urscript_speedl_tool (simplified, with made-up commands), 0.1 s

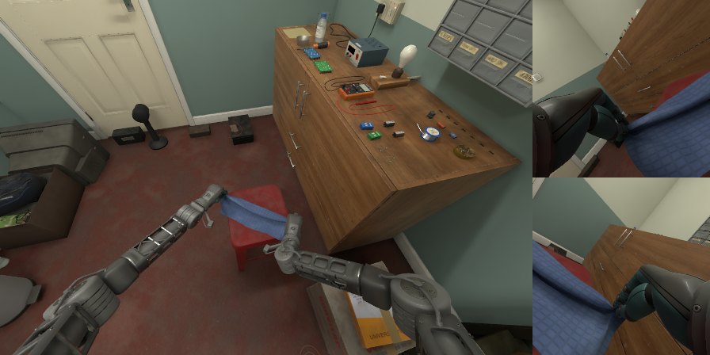R 116 810 328, 18 87 46, 22 -49 84, 0, tips 11 39 124, 22 49 125, 4 54 128, -13 47 122. L -206 804 461, 19 86 47, -41 51 -76, 0, tips 16 -47 123, 22 -57 127, 5 -37 120, -12 -47 122. Base. Head 8 55. Camera 1320, 0 82 57, 100 0 0

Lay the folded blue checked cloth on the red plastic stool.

right: speedl(in_tool([0.000, 0.042, 0.108, -0.14, 0.01, 0.02]), a=5)
right: rq_move(255)
right: set_thumb([0.000, 0.000, 0.000])
right: set_index([0.000, 0.000, 0.000])
right: set_middle([0.000, 0.000, 0.000])
right: set_ring([0.000, 0.000, 0.000])
left: speedl(in_tool([-0.004, -0.042, 0.111, 0.14, -0.03, 0.01]), a=5)
left: rq_move(255)
left: set_thumb([0.000, 0.000, 0.000])
left: set_index([0.000, 0.000, 0.000])
left: set_middle([0.000, 0.000, 0.000])
left: set_ring([0.000, 0.000, 0.000])
set_base([0.000, 0.000, 0.00])
set_head([0.00, 0.00])
